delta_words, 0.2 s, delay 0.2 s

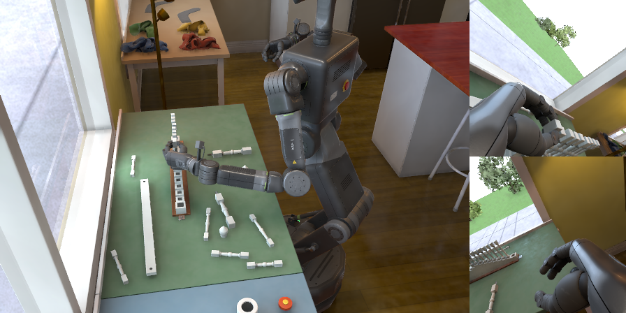R 169 816 1890, -32 50 -81, -93 0 37, 24, tips 15 27 124, 24 66 125, 6 66 125, -10 40 66, -22 39 59. L -231 913 1317, -18 6 98, 98 -4 19, 10, tips 15 -33 124, 24 -58 126, 6 -59 125, -10 -43 56, -22 -42 51. Base. Camera 1893, 0 59 80, 100 0 0

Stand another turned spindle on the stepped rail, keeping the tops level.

R right 0 open 1t501499500i500500500m500500500r500500500l500500499 L down 15 tipaway 0 close 10t506462481i496522490m499518490r500501500l500500501
